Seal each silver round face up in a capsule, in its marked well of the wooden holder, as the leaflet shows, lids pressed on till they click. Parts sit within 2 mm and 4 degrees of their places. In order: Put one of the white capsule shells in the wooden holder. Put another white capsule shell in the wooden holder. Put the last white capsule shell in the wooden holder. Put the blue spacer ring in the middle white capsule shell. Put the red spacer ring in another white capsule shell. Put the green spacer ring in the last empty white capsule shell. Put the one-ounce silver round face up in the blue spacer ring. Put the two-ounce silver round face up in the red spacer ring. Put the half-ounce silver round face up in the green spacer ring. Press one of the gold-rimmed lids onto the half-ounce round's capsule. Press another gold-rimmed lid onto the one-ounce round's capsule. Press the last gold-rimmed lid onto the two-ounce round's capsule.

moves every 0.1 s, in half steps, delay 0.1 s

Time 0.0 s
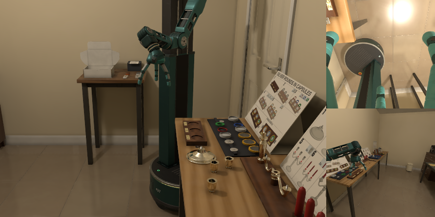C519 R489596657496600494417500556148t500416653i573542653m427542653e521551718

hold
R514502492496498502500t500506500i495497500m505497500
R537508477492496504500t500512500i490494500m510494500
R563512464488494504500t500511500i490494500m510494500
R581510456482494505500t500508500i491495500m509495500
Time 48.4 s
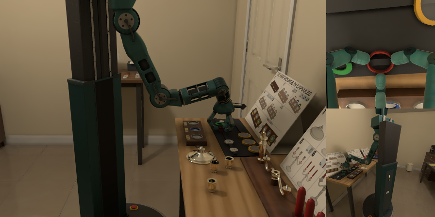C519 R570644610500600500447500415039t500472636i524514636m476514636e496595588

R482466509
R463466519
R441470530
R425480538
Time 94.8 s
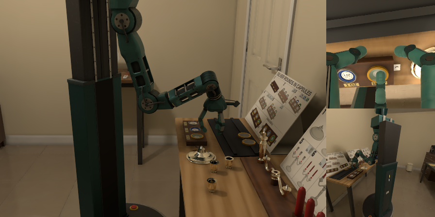C519 R561631580499600500444500417056t500464652i531518653m468518653e491597579

R599508481500496498500
R599512481500496498500
R601516481500496498500
R592516483
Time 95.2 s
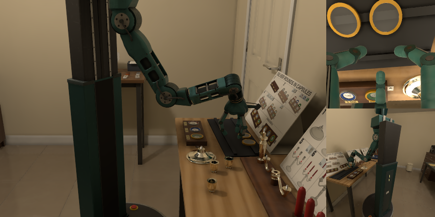C519 R582634576499600500446500416056t500464652i531518653m468518653e510587575

R574514486500498498500
R546510491500498498500
R520504495
hold
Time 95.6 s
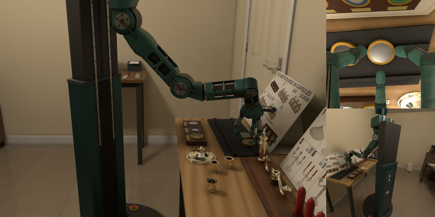C519 R593636574499600500447500415056t500464652i531518653m468518653e519579573

hold
R498514500
R500524500
R500520500
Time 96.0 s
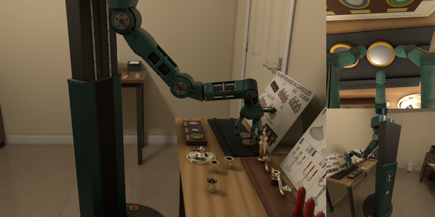C519 R593639574500600500447500415056t500464652i531518653m468518653e519580573

hold
hold
hold
Rt500505500i495497500m505497500
Rt500511500i490494500m510494500
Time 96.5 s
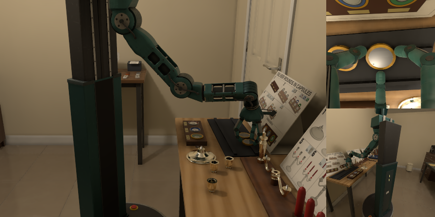C519 R593639574500600500447500415054t500465652i530517653m469518653e519580573

Rt500509500i493496500m507496500
Rt500502499i496497498m505497498
Rt500504498i491495496m509495496
Rt500505498i491495496m510494496
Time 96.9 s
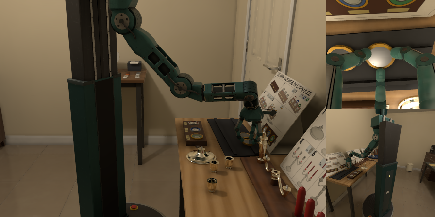C519 R593639574500600500447500415040t500472652i525514652m475515652e519580573

Rt500506498i490494496m511494496
Rt500507498i489494496
R500496500
R500490500
R492480504
R474472515
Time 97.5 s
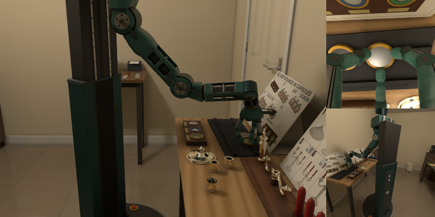C519 R593638574500600500447500415040t500473652i525514652m475515652e518580573

R453470527
R431474540
R417482546500500500500
R413490549
